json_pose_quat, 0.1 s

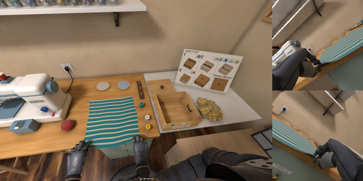R 311 -34 11, 71 0 -70, 70 -1 71, 1, tips 17 39 125, 22 59 128, 4 52 125, -12 48 122, -28 49 109. L 311 246 10, 70 0 -71, -71 0 -70, 4, tips 16 -45 123, 22 -58 128, 5 -70 123, -12 -59 121, -28 -60 109. Base. Head -8 48. Camera 127 -11 657, 66 -9 -74, -14 -99 0
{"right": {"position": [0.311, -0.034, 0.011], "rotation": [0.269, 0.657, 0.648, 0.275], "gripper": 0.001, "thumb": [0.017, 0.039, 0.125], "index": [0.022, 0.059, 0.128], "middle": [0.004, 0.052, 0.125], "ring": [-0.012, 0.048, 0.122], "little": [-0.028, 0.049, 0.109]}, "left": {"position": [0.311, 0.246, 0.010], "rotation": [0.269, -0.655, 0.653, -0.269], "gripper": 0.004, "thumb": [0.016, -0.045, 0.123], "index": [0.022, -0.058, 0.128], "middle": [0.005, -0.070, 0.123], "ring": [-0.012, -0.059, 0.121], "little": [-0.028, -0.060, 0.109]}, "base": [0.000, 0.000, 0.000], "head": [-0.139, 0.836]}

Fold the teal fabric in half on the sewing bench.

{"right": {"position": [0.311, -0.034, 0.010], "rotation": [0.263, 0.656, 0.657, 0.262], "gripper": 0.000, "thumb": [0.020, 0.073, 0.107], "index": [0.019, 0.033, 0.117], "middle": [0.005, 0.044, 0.121], "ring": [-0.012, 0.044, 0.120], "little": [-0.028, 0.050, 0.109]}, "left": {"position": [0.312, 0.247, 0.011], "rotation": [0.262, -0.654, 0.659, -0.262], "gripper": 0.000, "thumb": [0.019, -0.076, 0.107], "index": [0.019, -0.029, 0.116], "middle": [0.004, -0.069, 0.123], "ring": [-0.012, -0.057, 0.120]}}
